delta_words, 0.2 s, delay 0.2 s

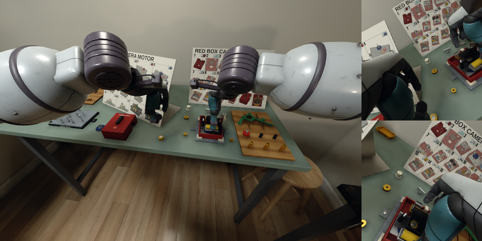R 130 330 436, 1 100 1, 15 -1 99, 69, tips 21 -3 154, 21 118 155, 9 55 86. L -69 294 392, 11 99 2, -27 4 -96, 14, tips 24 -34 133, 26 -82 135, 8 -54 93. Base. Head 9 39. Camera 421, 0 63 78, 100 0 0

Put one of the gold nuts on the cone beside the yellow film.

R right 55 up 30 near 21 tipaway 1 ccw 2 tipleft 2 open 1t500500500i500500500m499500507 L right 31 down 24 away 10 tipaway 1 ccw 3 tipleft 3t500500500i500500500m500500500 B500500500 E500500
